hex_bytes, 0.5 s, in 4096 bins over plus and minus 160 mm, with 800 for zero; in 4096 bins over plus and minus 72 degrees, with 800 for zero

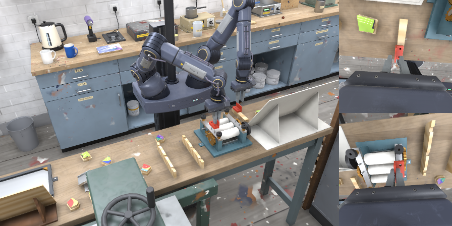R 187 817 1108, 0 100 0, -92 0 -38, 4. L 360 877 1382, 0 100 0, -93 0 -37, 20. Base. Camera 964, -3 57 82, 100 5 0

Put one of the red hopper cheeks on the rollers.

8028059387F77F07F7FFF7F87FD9B78008017F8D11800800800
